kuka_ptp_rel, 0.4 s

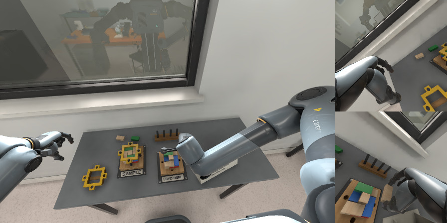R joints 72 60 -115 134 17 -78 129, 428 -122 922, -1 -1 -100, 96 -27 -1, 28, tips 17 16 124, 26 76 125, 6 45 63, -14 43 57. L joints -24 60 7 130 43 -59 27, 454 396 998, 0 -1 -100, -100 1 0, 41, tips 17 -7 123, 27 -85 125, 6 -44 74, -13 -40 67. Torso joints 761. Base. Camera 130 -10 1516, 68 -9 -72, -13 -99 0

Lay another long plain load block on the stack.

R: PTP_REL {A1 -0.67, A2 -3.75, A3 -0.62, A4 -1.85, A5 -1.87, A6 0.48, A7 -0.91}
R: GRIP(12.2)
L: PTP_REL {A1 0.02, A2 0.00, A3 -0.03, A4 -0.08, A5 0.03, A6 0.06, A7 -0.04}
L: GRIP(40.4)
